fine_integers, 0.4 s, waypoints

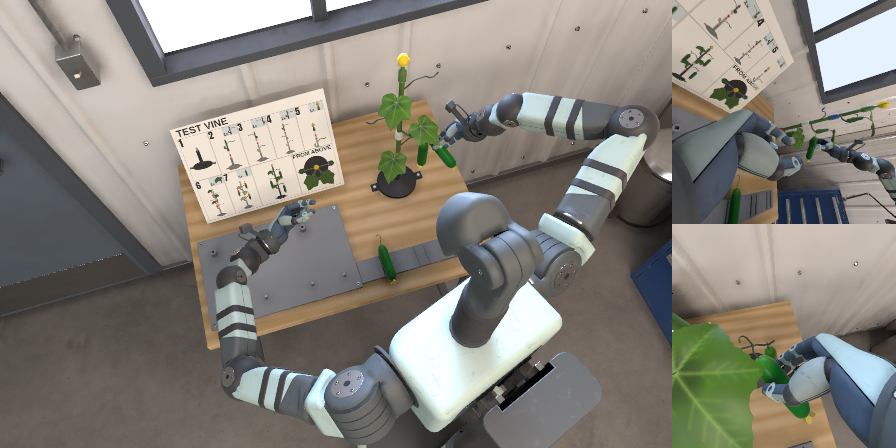R 494 -342 957, 29 64 -71, 48 -74 -47, 22, tips 13 18 105, 18 52 106, 3 52 105, -10 52 102. L 529 26 975, -40 -85 34, -74 51 43, 11, tips 12 -23 104, 13 -57 106, 6 -36 62, -8 -34 55. Base. Camera -57 273 2091, 41 -21 -89, -58 -81 -7
49404,-34231,95729,-23918,-4941,-5943,2161,1257,1798,10483,1776,5203,10590,349,5236,10524,-1032,5193,10184,52873,2567,97546,8971,-8648,5804,1120,1209,-2261,10405,1300,-5654,10560,552,-3629,6208,-802,-3352,5546,0,0,0

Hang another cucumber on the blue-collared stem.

54926,-37954,100892,-20171,-7682,-9416,664,1229,3520,10078,1738,4132,10198,376,4842,10427,-1014,4936,10090,52880,2574,97544,8971,-8640,5802,1115,1219,-2245,10408,1291,-5642,10556,548,-3638,6171,-802,-3360,5546,12,-8,0
